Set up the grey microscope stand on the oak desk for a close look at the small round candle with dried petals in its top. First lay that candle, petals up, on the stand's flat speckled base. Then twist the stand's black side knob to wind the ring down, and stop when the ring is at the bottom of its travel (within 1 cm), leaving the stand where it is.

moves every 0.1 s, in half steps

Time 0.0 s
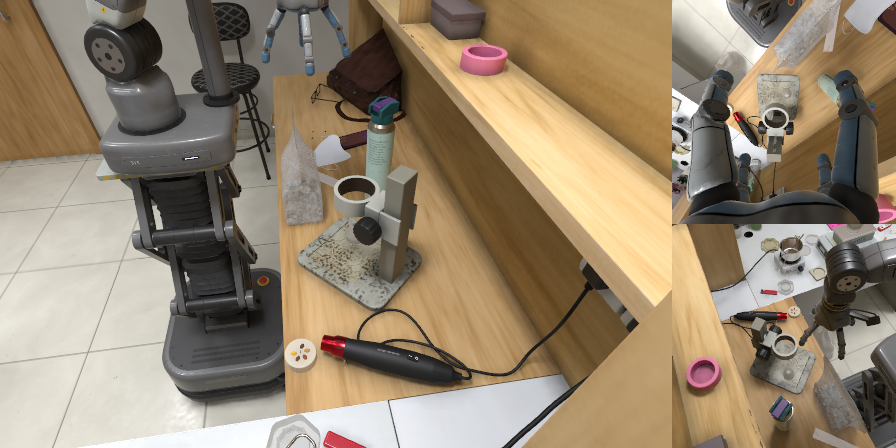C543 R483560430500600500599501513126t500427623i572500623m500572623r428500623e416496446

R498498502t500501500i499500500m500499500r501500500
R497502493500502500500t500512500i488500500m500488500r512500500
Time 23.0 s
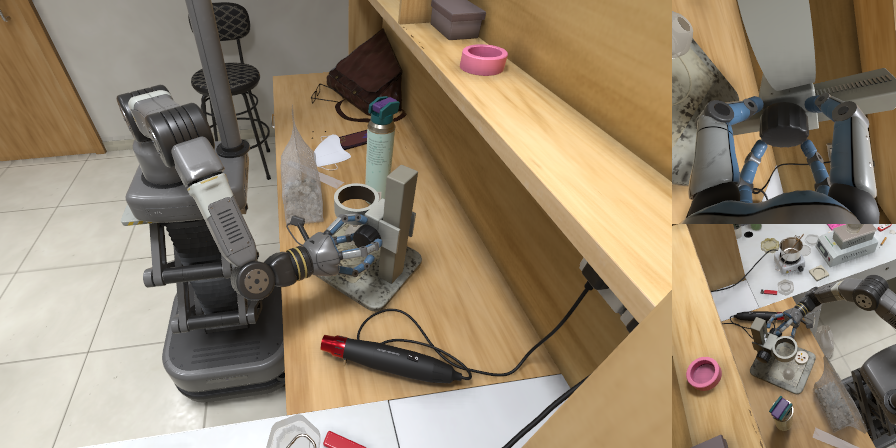C543 R508632383586513549549458424063t500462623i538500623m500538623r462500623e430578397

R500494500552500564500
R500494500549500561500
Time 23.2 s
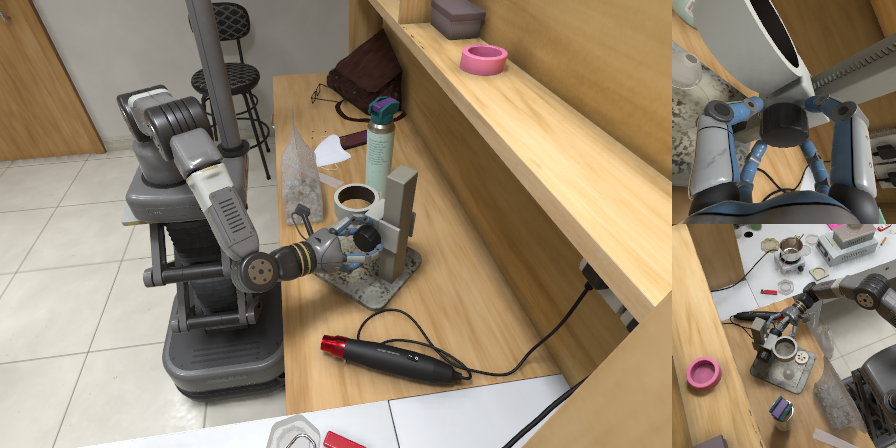C543 R508632383582524552556487418063t500462623i538500623m500538623r462500623e430576398

R500494500544500554500
R500496502538500545500
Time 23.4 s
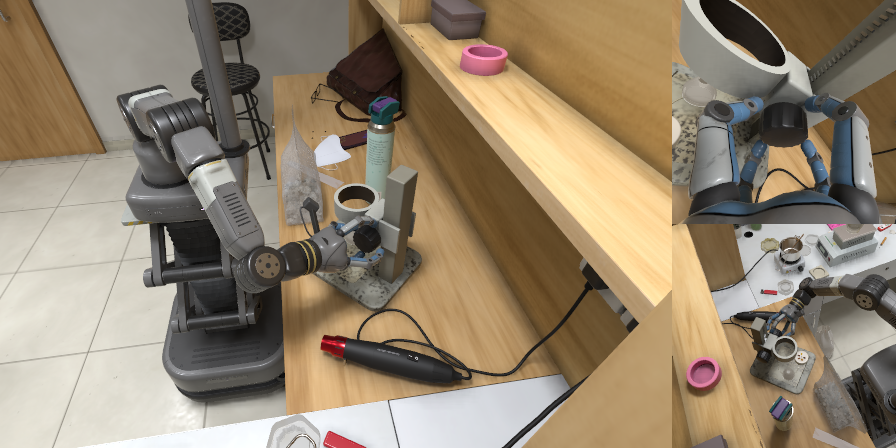C543 R508632382578530555556507418063t500462623i538500623m500538623r462500623e430578398

R500498502524500530500
R498496502510500512500
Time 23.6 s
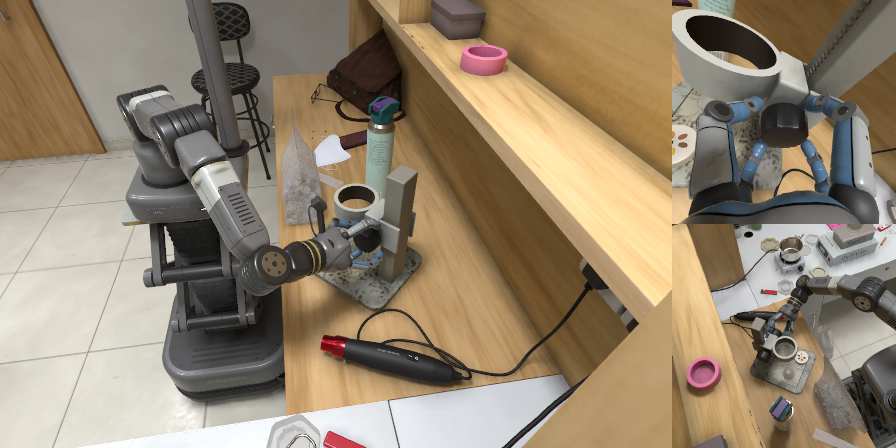C543 R508632383573534560553528420063t500462623i538500623m500538623r462500623e431580398

hold
R498496502500500500500
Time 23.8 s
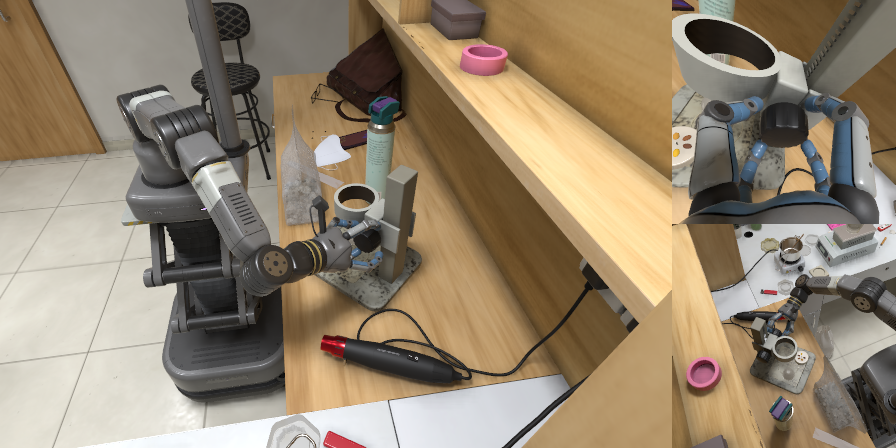C543 R508632382572534560553529420063t500462623i538500623m500538623r462500623e431580398

hold
Rt500501500i499500500m500499500r501500500
Rt500505500i495500500m500495500r505500500
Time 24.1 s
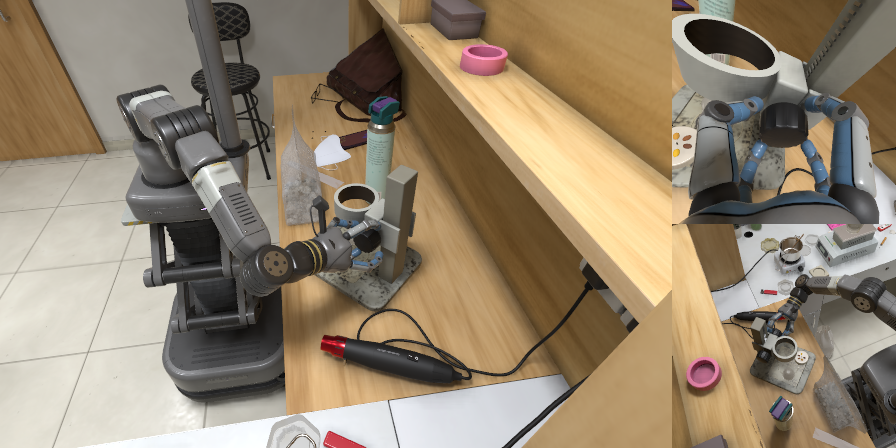C543 R508632382572534560553529420063t500462623i538500623m500538623r462500623e431580398

hold
Rt500505500i495500500m500495500r505500500
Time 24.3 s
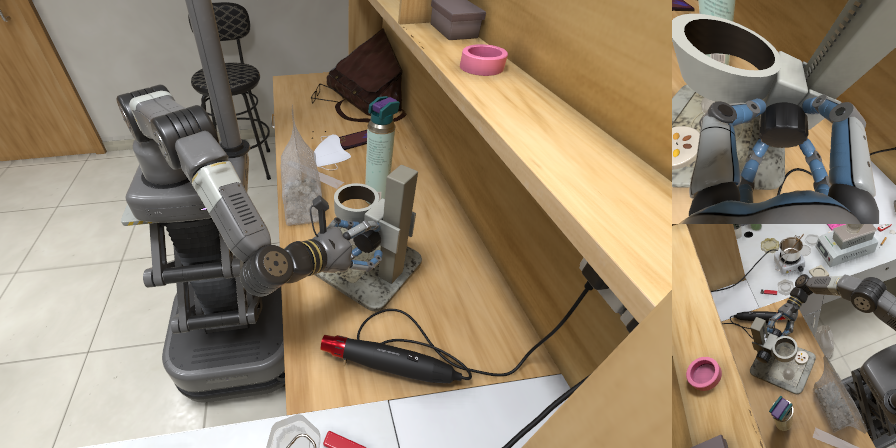C543 R508632382572534560553529420056t500466623i535500623m500535623r465500623e431580398

Rt500505500i495500500m500495500r505500500
Rt500499500i495500500m500495500r505500500
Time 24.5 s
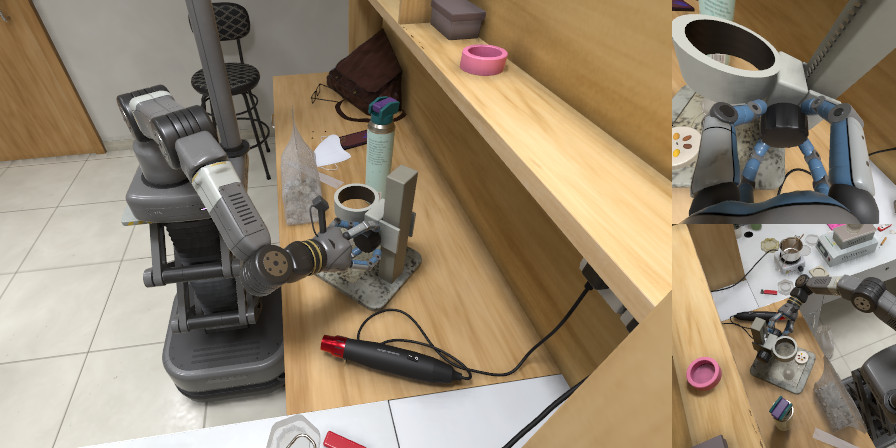C543 R508632383572534560553529420052t500467623i533500623m500532623r468500623e431580398

Rt500499500i501500500m500495500r505500500
Ri501500500m500495500r505500500
Rm500498500r501500500
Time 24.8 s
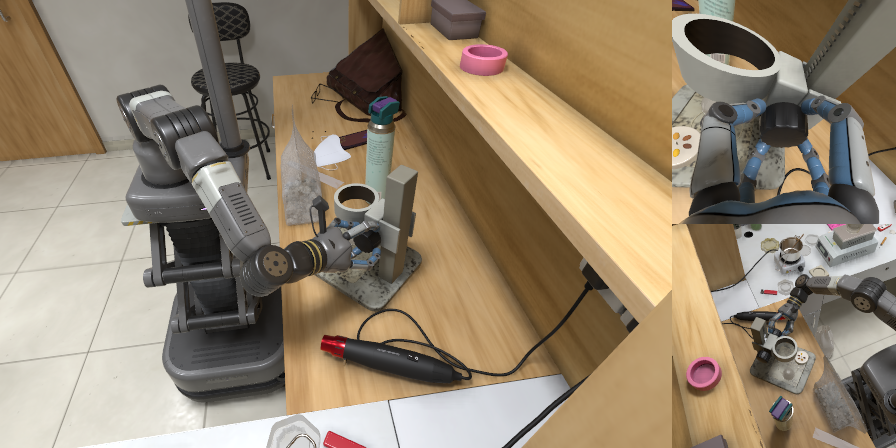C543 R508632382572534560553529420049t500467623i532500623m500529623r471500623e431580397

Rt500506499i490500498m500492498r508500498
Rt500512497i482500495m500485495r515500495
Rt500516495i477500492m500479491r521500491
Rt500514495i479500492
Rr520500492
hold
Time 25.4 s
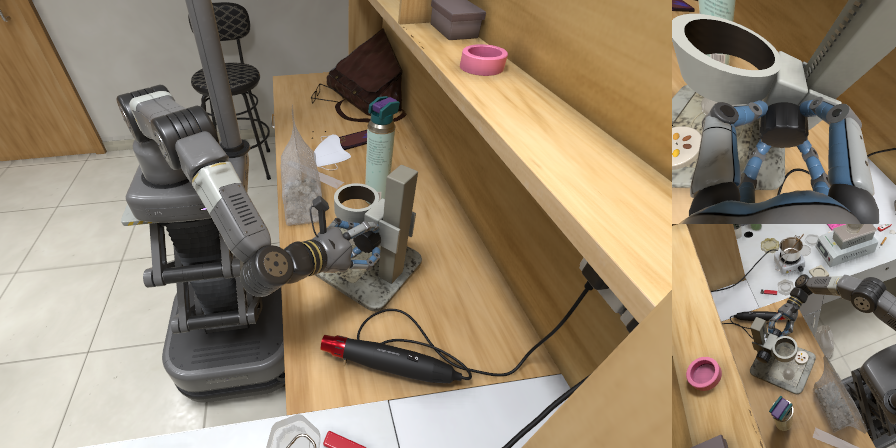C543 R508632383572534561553529420047t500468623i531500623m500528623r472500623e431580397

Ri480500493
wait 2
R498498502493500492500
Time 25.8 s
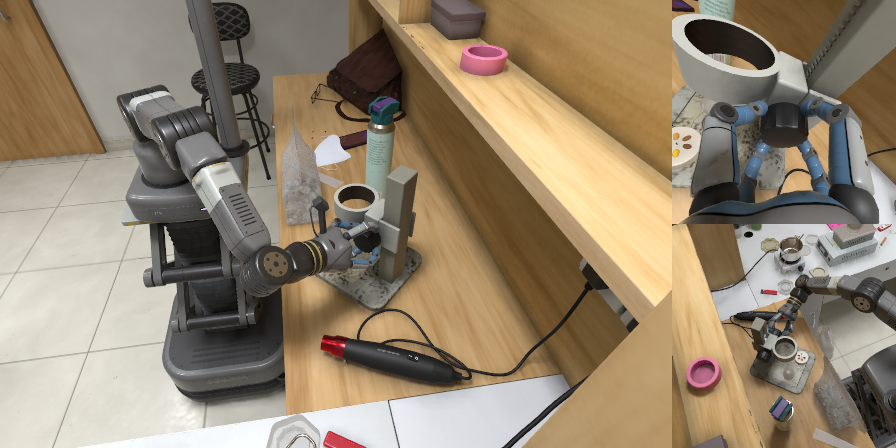C543 R508632383572534561553529420047t500468623i531500623m500528623r472500623e431580397

R498500502484500480500
R497502504472502468500
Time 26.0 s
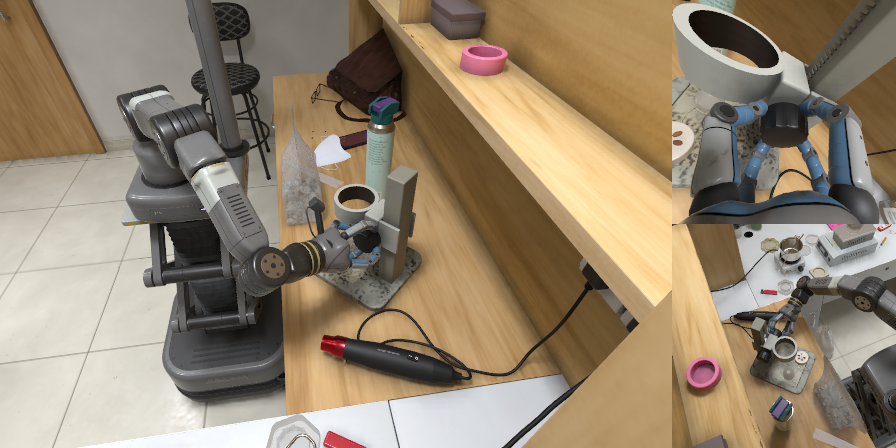C543 R508632383575531558555517419047t500468623i531500623m500528623r472500623e431579398

R495504503462502455500
R495506503458500448500
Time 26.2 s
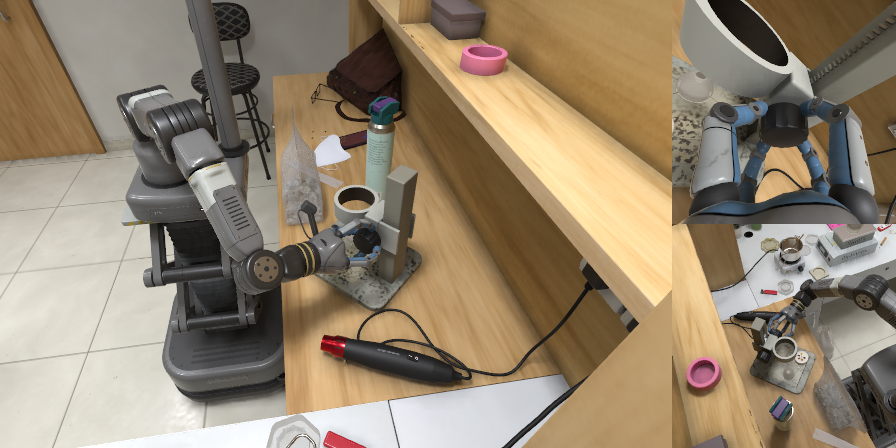C543 R508633383581526553556495417047t500468623i531500623m500528623r472500623e430577398

R495506503456500448500
R496506501456500448500
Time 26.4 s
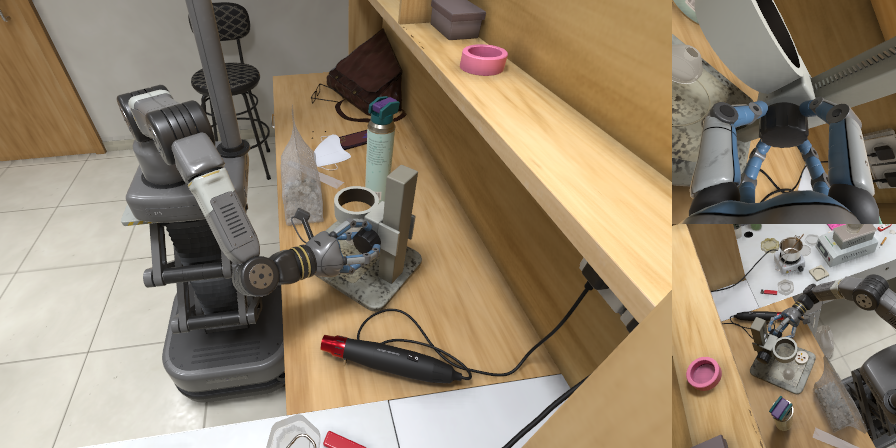C543 R508634383585518550553470420047t500468623i531500623m500528623r472500623e430578397

R496508501456500446500
R496508501456502446500
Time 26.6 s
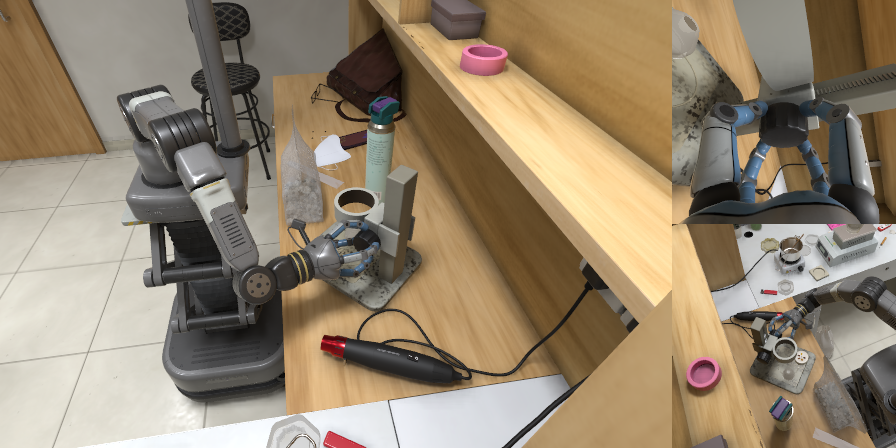C543 R508635383587508548545448427047t500468623i531500623m500528623r472500623e430581396

R496508501456502448500
R496508501456502448500
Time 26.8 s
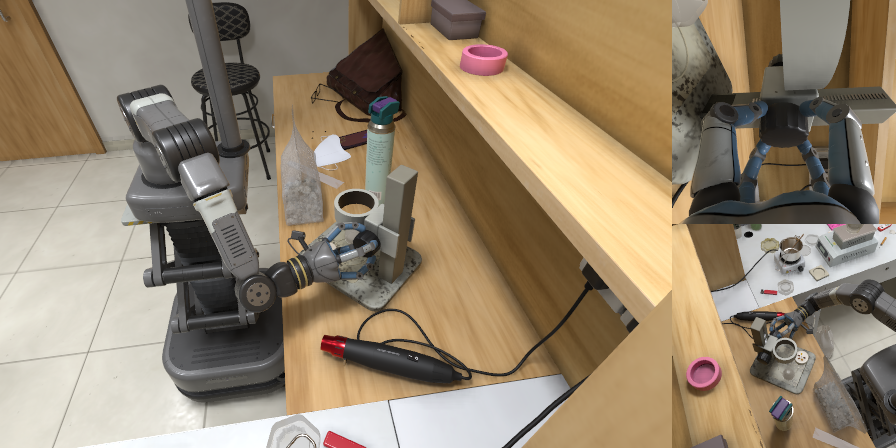C543 R508636383588499547532429438047t500468623i531500623m500528623r472500623e430585396

R498508502456502448500
R498508502461502453500
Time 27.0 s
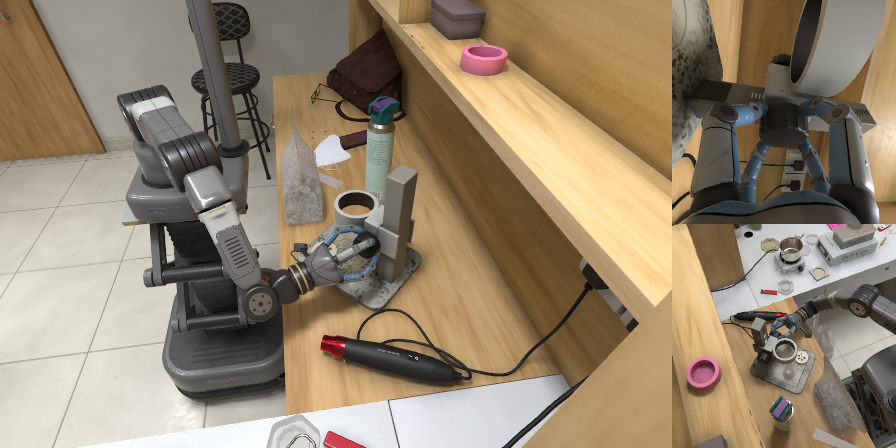C543 R508637383587490548517415451047t500468623i531500623m500528623r472500623e431591395

R498506502467500461500
R496504501479500473500
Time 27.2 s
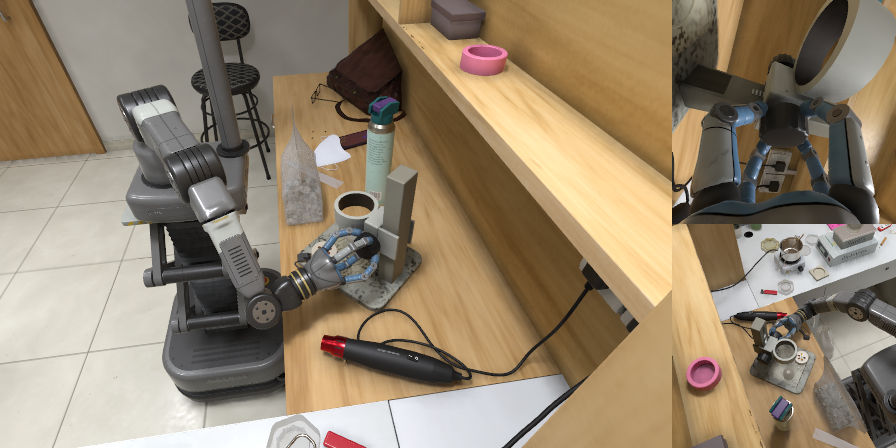C543 R508637383585484550506408461047t500468623i531500623m500528623r472500623e431597395

R496500501
R496498501498502498500
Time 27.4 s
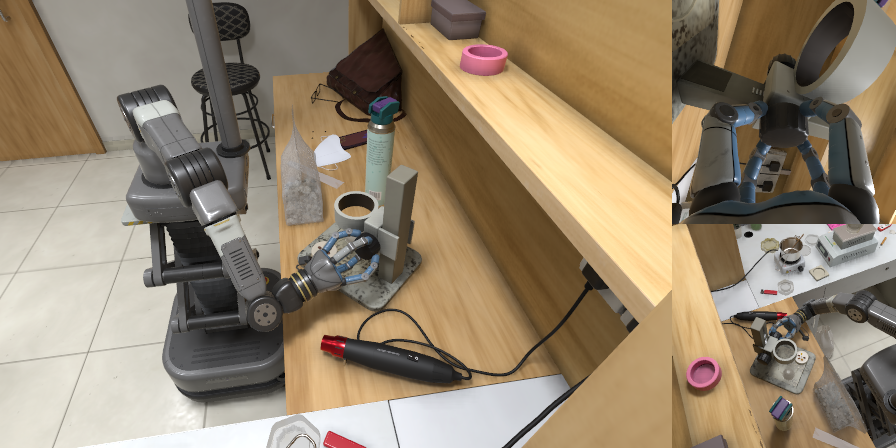C543 R508637383585483550503407462047t500468623i531500623m500528623r472500623e431600395

Ri480501493m499480492r519501492
Ri480501493m499480492r519501492
Rt500511497i482501494m499483494r517501494
Rt500505499i492501498m500493498r507501498
Rt500499500i501500500m500501500r499500500
Rt500497500i503500500m500503500r497500500
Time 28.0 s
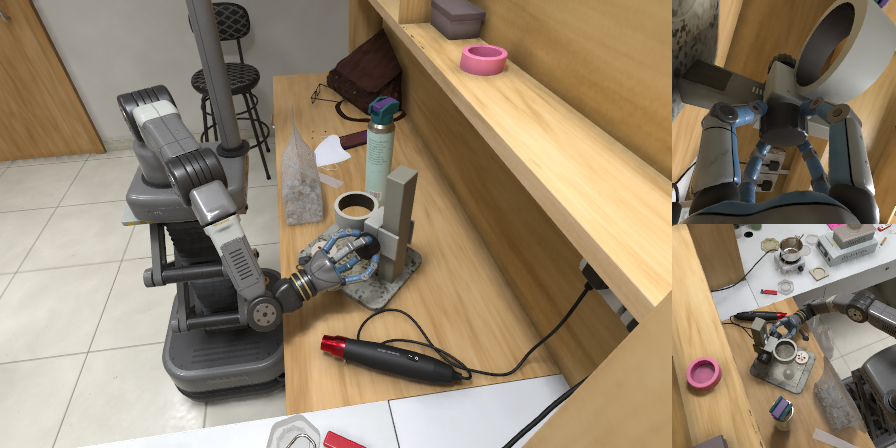C543 R508637383585483549503407463049t500467623i532500623m500529623r470500623e431599395

Rt500495500i505500500m500504500r496500500
Rt500494500i506500500m500509500r491500500
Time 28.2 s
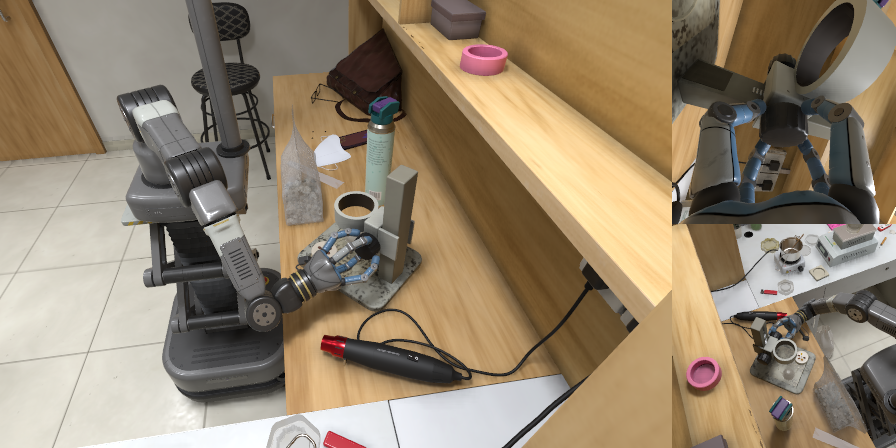C543 R508637383585483549503407462053t500465623i534500623m500531623r468500623e431599395

Rt500496500r493500500
Rt500499500i503500500m500506500
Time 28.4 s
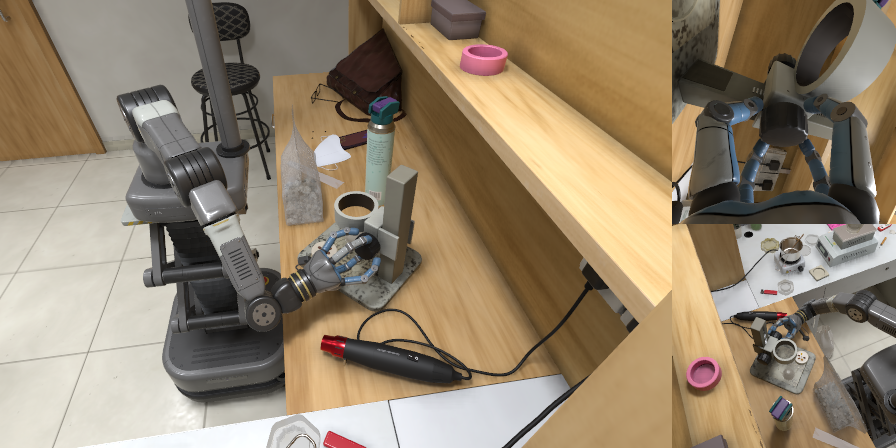C543 R508637383585483549503407462062t500461623i537500623m500536623r464500623e431599395

R500498502500500502500i501500500m500502500
R500496502509500514500
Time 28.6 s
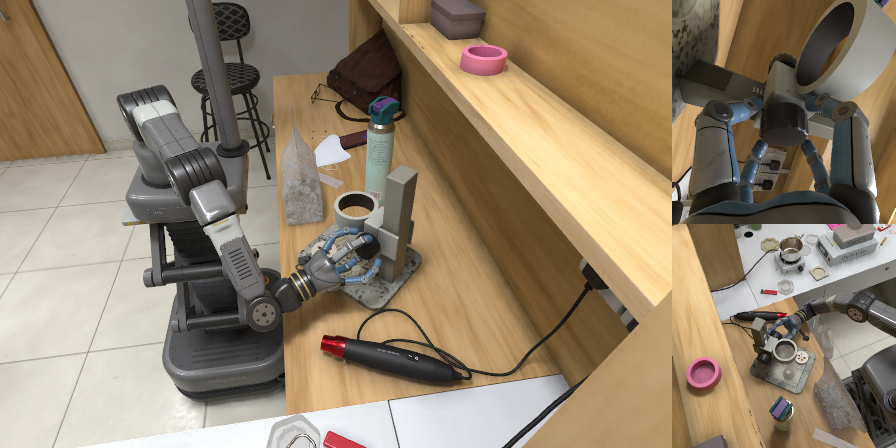C543 R508637383585483549503407462064t500461623i538500623m500538623r462500623e431599395

R497496504524500530500
R497494504536500542500
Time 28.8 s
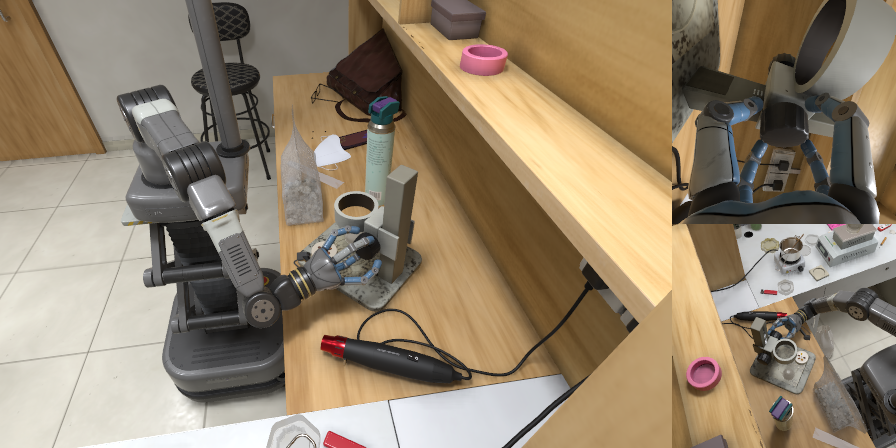C543 R508637383587488548513412454063t500462623i538500623m500538623r462500623e431595395

R498494502542500552500
R498494502547498559500
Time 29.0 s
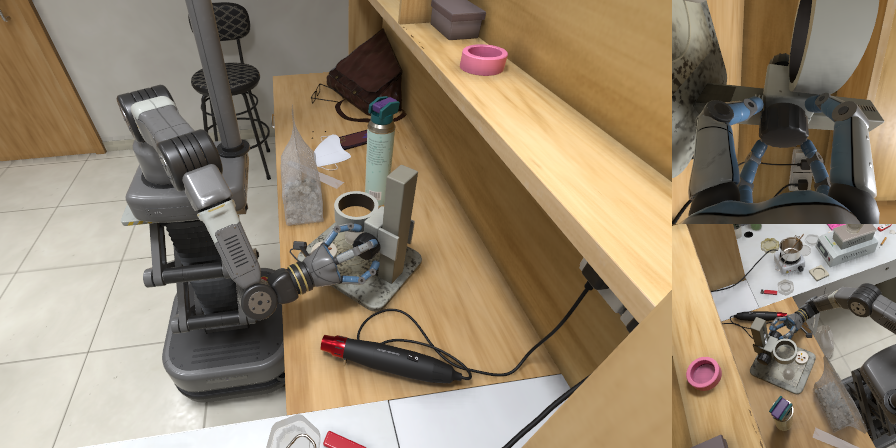C543 R508637383589497546528425441063t500462623i538500623m500538623r462500623e431589395

R498494502552498564500
R500492502554500566500
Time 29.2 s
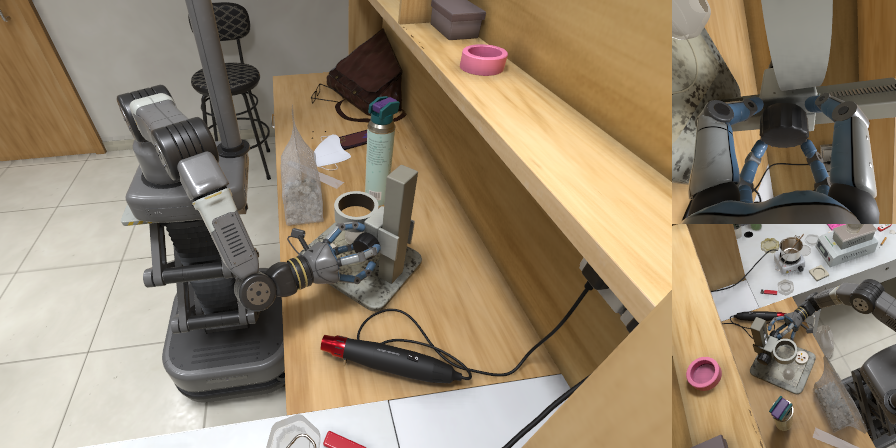C543 R508637383588509547544447428063t500462623i538500623m500538623r462500623e430583396

R500492502554500566500
R500494500552500564500
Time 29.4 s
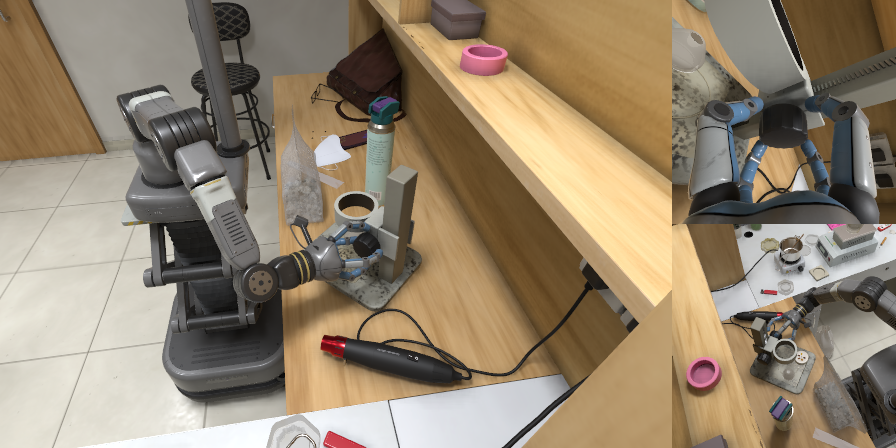C543 R508637383585517549552468421063t500462623i538500623m500538623r462500623e430580397

R500494500549500559500
R500494500542500552500
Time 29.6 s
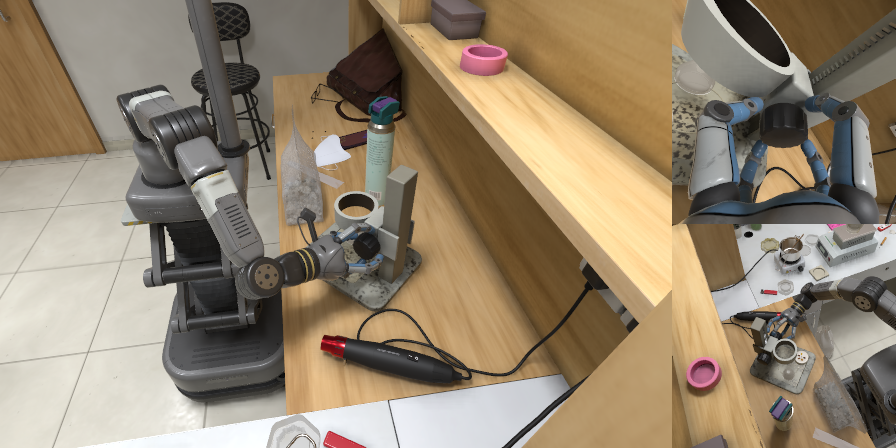C543 R508637383579529555556504417063t500462623i538500623m500538623r462500623e431580397

R500494502534500542500
R500498502521500527500
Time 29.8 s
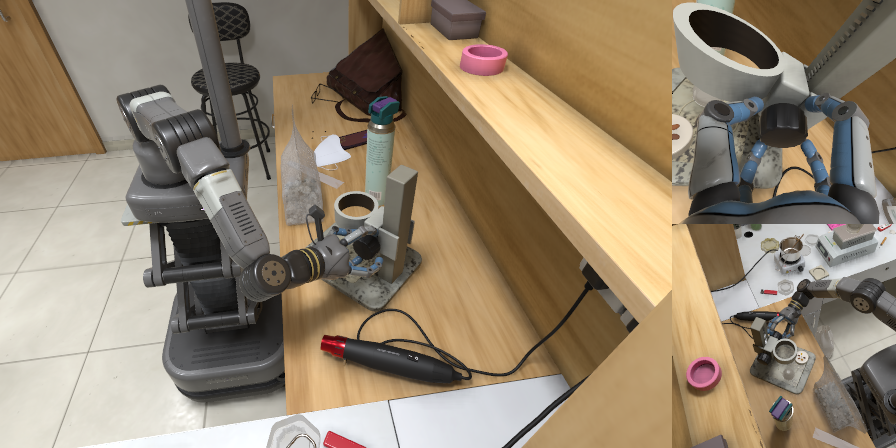C543 R508637383574533559554524419063t500462623i538500623m500538623r462500623e431582397

hold
R498496502
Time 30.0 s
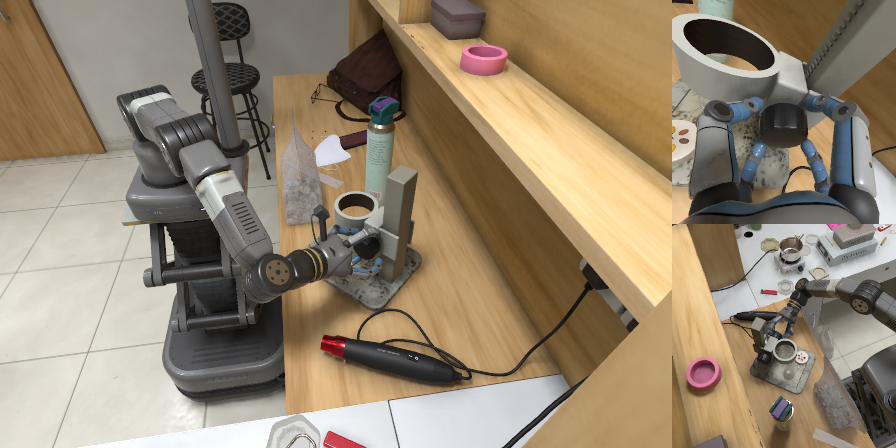C543 R508637383572535560553529420063t500462623i538500623m500538623r462500623e432584397

hold
Rt500503500i497500500m500496500r504500500
